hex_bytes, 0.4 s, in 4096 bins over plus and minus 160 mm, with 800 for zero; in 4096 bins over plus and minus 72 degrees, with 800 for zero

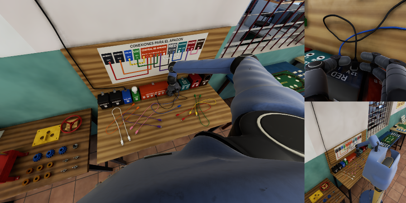R 233 845 718, 25 95 18, -90 30 -32, 24, tips 0 -24 159, 15 23 160, -15 23 160. Base. Head -20 54. Camera 883, 0 81 58, 100 0 0

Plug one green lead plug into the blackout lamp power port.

9BE64367270086589DD698008008008008008008008008007FD7FF7FE800800
